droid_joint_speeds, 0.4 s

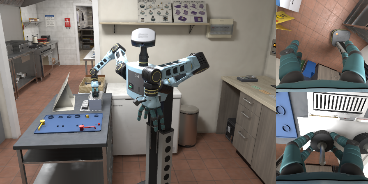R joints 38 128 -90 98 122 -47 71, 136 -644 139, 0 0 -100, -40 -92 0, 37, tips 20 -26 130, 19 27 131, -19 27 131, -19 -26 131. L joints 20 129 -20 106 -54 84 -90, 345 478 368, 0 0 -100, 0 -100 0, 112, tips 19 66 131, 19 -66 131, -19 -66 131, -19 66 131. Torso joints 832. Base. Camera 916 1228 820, -53 -79 -31, -83 55 1

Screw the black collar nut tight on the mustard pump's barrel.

[-0.39, 0.01, 0.11, 0.00, 0.38, 0.18, 1.75, 0.80, 0.000, 0.000, 0.000, 0.000, 0.000, 0.000, 0.000, 0.000, 0.000, 0.000, 0.000, 0.000, 0.00, 0.00, 0.00, 0.00, 0.00, 0.00, 0.00, 0.00, 0.000, 0.000, 0.000, 0.000, 0.000, 0.000, 0.000, 0.000, 0.000, 0.000, 0.000, 0.000, 0.000, 0.000, 0.000, 0.000]
